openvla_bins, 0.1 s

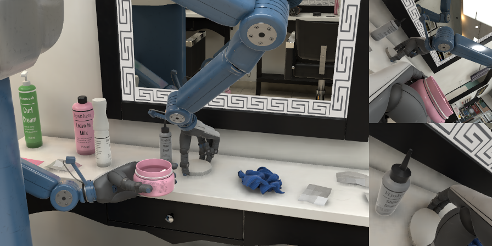R 39 142 1672, 0 94 35, 58 -29 76, 99, tips 21 7 177, 34 127 178, 9 128 178, -14 57 88, -30 57 79. L -75 158 1359, 86 3 -51, -49 31 -81, 109, tips 22 -4 178, 30 -142 179, 6 -126 179, -18 -132 172, -39 -129 154. Camera 746, -1 -94 -35

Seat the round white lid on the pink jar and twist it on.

128 128 128 128 128 128 158 128 128 128 128 128 128 128 128 128 128 128 127 127 129 127 128 128 128 128 128 128 176 128 128 128 128 128 128 128 128 128 128 128 128 128 128 128
